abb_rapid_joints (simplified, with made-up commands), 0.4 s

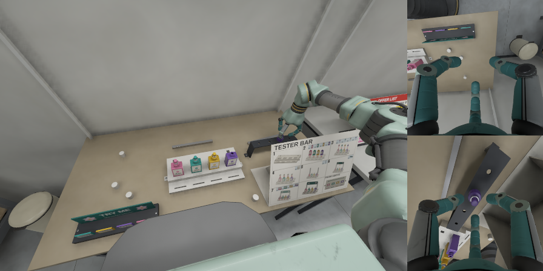R joints 80 60 -92 64 -118 93 -24, 520 -531 974, -1 0 -100, -100 0 1, 45, tips 0 -31 147, 27 16 146, -26 15 146. L joints 122 83 -96 114 -135 148 89, 335 459 1223, -1 0 -100, -42 91 0, 58, tips 0 37 147, 32 -18 146, -33 -18 147. Torso joints 485. Base. Head -12 48. Camera 103 -16 1520, 66 -14 -74, -21 -98 0
T_ROB_R: MoveAbsJ [79.6,60.1,-92.2,63.7,-117.6,93.1,-24.3], v10, fine, tool0;
T_ROB_R: g_MoveTo 45.5;
T_ROB_R: Set_thumb [0.0,-30.8,146.8];
T_ROB_R: Set_index [27.0,15.5,146.4];
T_ROB_R: Set_middle [-26.2,15.0,146.4];
T_ROB_L: MoveAbsJ [122.5,83.1,-95.7,113.7,-134.9,147.9,88.6], v10, fine, tool0;
T_ROB_L: g_MoveTo 57.9;
T_ROB_L: Set_thumb [0.0,37.1,146.8];
T_ROB_L: Set_index [31.7,-18.1,146.3];
T_ROB_L: Set_middle [-32.6,-17.8,146.5];
Set_torso [485.2];
Set_base [0.0,0.0,0.0];
Set_head [-11.9,47.6];

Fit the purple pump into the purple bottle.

T_ROB_R: MoveAbsJ [77.8,59.6,-91.8,63.2,-117.2,91.3,-23.4], v20, fine, tool0;
T_ROB_R: g_MoveTo 45.1;
T_ROB_R: Set_thumb [0.0,-30.9,146.8];
T_ROB_R: Set_index [27.1,15.6,146.3];
T_ROB_R: Set_middle [-25.7,15.7,146.7];
T_ROB_L: g_MoveTo 58.2;
T_ROB_L: Set_thumb [0.0,37.5,146.1];
T_ROB_L: Set_index [32.5,-17.4,146.7];
T_ROB_L: Set_middle [-33.1,-17.9,146.3];
Set_base [0.0,0.1,0.0];
